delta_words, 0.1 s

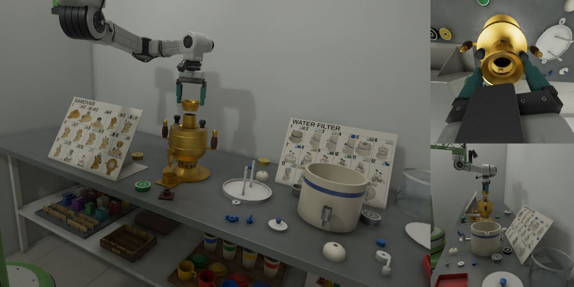R -87 152 1094, 0 100 0, 98 0 -21, 87. Base. Camera 469, 2 28 96, 100 -9 0

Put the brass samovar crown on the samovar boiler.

R down 2 tipaway 0 close 10 B500500500
